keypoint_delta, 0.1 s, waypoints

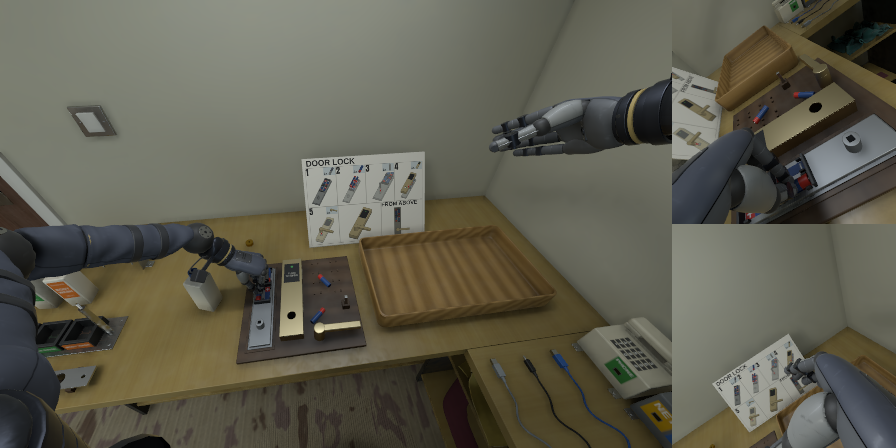R 259 172 398, -78 52 35, 50 18 85, 96, tips 15 -12 123, 21 106 124, 4 106 125, -13 107 122, -28 104 102. L -220 626 424, 2 100 -8, -99 0 -17, 0, tips 15 -40 125, 17 -51 126, 7 -43 66, -10 -40 59, -21 -40 53. Camera 1472, 0 66 75, 100 0 0

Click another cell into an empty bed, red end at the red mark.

R499501504501499499501500499 L508485499499500499499500499t500505499i499494500m500500505r500499504l500501502
